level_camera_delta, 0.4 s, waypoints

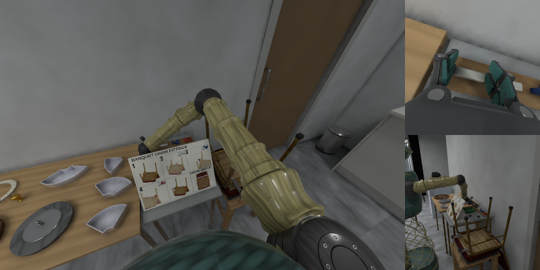R -397 728 726, -27 64 72, 94 -1 35, 67. Camera 1515, 0 65 76, 100 0 0

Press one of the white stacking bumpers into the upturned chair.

R499479502500500500490
